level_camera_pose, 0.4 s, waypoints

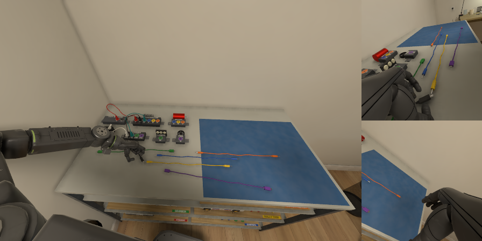R 476 313 106, 0 100 0, 23 0 97, 81, tips 13 -10 103, 18 89 104, 3 90 105, -11 90 102, -24 88 86. L -206 593 324, 27 89 -37, -81 0 -59, 16, tips 14 -20 90, 14 -59 91, 5 -37 63, -8 -34 56, -18 -33 50. Base. Head 13 46. Camera 623, 0 72 70, 100 0 0
R619578276500600500523500597081t500500500i500500500m500500500r500500500l500500500 L448648331527589463419500441016t500500500i500500500m500500500r500500500l500500500 B500500500 E500500

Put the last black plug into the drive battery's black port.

R619578277 L452657334527589464421499439012t500498500i500504499l500500499
